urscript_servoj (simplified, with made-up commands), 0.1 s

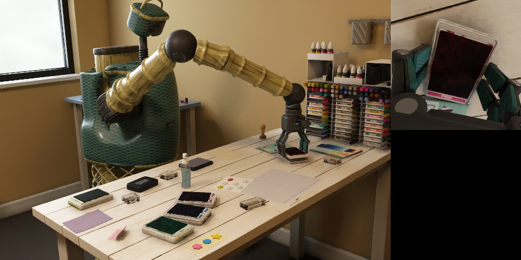R joints 124 9 48 87 -50 -62 92, 789 63 34, 0 1 -100, -61 -79 0, 83. Torso joints 412. Base. Camera 1506 -1471 542, -60 76 -24, 79 61 -3
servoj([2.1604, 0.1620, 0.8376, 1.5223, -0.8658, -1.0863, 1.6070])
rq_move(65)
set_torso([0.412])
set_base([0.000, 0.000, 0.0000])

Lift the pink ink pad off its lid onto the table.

servoj([2.1907, 0.2189, 0.8508, 1.5930, -0.8898, -1.0959, 1.5646])
rq_move(87)
